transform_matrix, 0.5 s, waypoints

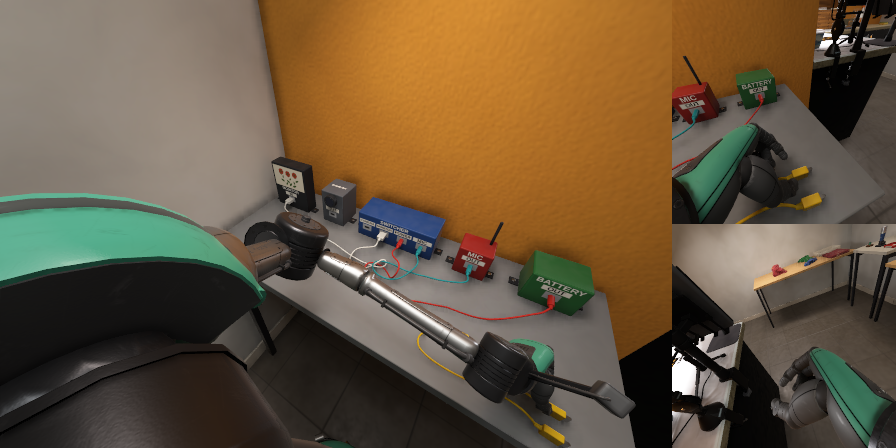R 611 -402 239, 77 -13 -63, -28 -95 -15, 10, tips 15 29 124, 15 65 125, 7 44 74, -10 40 66, -21 39 60. L 425 -98 43, 5 -53 -85, -99 -10 0, 18, tips 15 -24 124, 15 -70 126, 6 -44 75, -10 -40 66, -21 -40 59. Base. Head 43 38. Camera 85 59 552, 55 54 -64, 69 -73 -3
right matrix: 0.575 -0.284 0.767 0.611 -0.290 -0.948 -0.133 -0.402 0.765 -0.146 -0.628 0.239; gripper: 0.010; thumb: 0.015 0.029 0.124; index: 0.015 0.065 0.125; middle: 0.007 0.044 0.074; ring: -0.010 0.040 0.066; little: -0.021 0.039 0.060
left matrix: 0.089 -0.995 0.051 0.425 -0.842 -0.102 -0.529 -0.098 0.532 0.005 -0.847 0.043; gripper: 0.018; thumb: 0.015 -0.024 0.124; index: 0.015 -0.070 0.126; middle: 0.006 -0.044 0.075; ring: -0.010 -0.040 0.066; little: -0.021 -0.040 0.059
base: 0.000 0.000 0.000
head: 0.756 0.655

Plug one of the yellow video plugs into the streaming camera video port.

right matrix: 0.578 -0.287 0.764 0.611 -0.292 -0.947 -0.134 -0.401 0.762 -0.146 -0.631 0.240; thumb: 0.016 0.029 0.124; index: 0.015 0.064 0.125
left matrix: 0.078 -0.996 0.051 0.441 -0.846 -0.094 -0.525 -0.109 0.527 -0.002 -0.850 0.028; middle: 0.006 -0.043 0.074; ring: -0.010 -0.040 0.065; little: -0.022 -0.040 0.059
base: 0.000 0.001 0.000
